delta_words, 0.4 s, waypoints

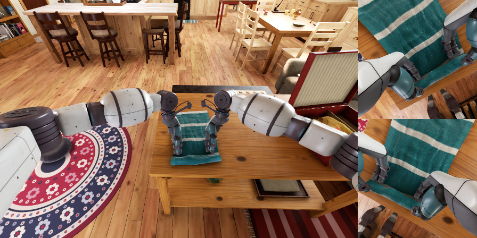R 155 626 424, -13 54 -83, -4 84 55, 25, tips 21 34 153, 30 82 155, 6 77 152. L -3 626 413, 11 54 -84, -5 -84 -55, 25, tips 22 -34 154, 30 -82 155, 6 -77 152. Base. Head 0 45. Camera 1450, 0 71 71, 100 0 0

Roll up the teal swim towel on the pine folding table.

R right 1 tipnear 1 open 6t500501500i500499500m500516505 L left 1 away 1 tipnear 1 open 6t500499500i500500500m500483505 B500500500
